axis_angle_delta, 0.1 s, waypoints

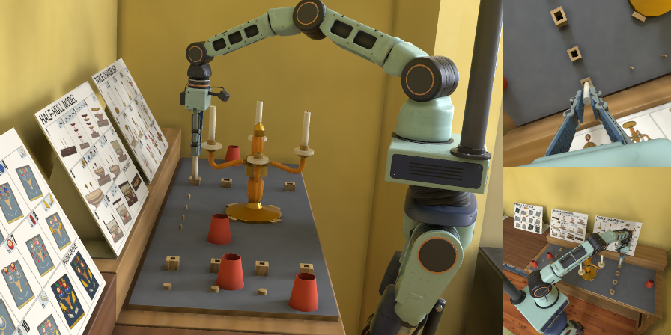R 675 -182 924, 0 -1 -100, -16 99 -1, 14. Base. Camera 8 1759 1418, 24 -94 -26, -96 -26 6

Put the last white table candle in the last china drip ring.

position: -0.2 0.2 1.3; rotation: -0.38 0.85 -0.38 0.1; gripper: 0.8
base: -0.1 0.0 0.0
